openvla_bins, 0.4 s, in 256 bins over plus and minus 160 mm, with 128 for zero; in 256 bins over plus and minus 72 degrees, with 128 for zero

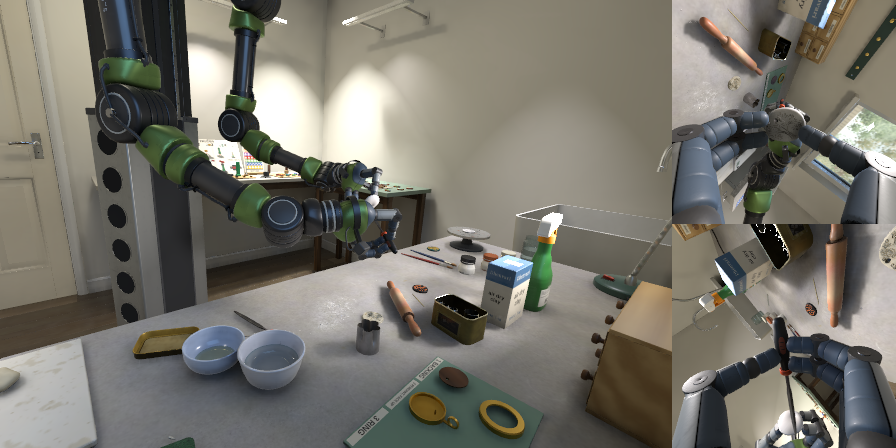R 113 38 659, 72 40 57, -65 67 36, 5, tips 0 -12 128, 12 11 130, -12 10 130. L 87 -54 779, 32 64 -70, 52 -74 -43, 29, tips 0 23 128, 12 -23 131, -12 -23 131. Base. Camera 360, 5 -97 -25

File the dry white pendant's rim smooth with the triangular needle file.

127 114 152 128 128 128 0 128 128 128 128 128 128 128 128 128 128 128 128 128 128 128 28 128 128 128 128 128 128 128 128 128 128 128 128
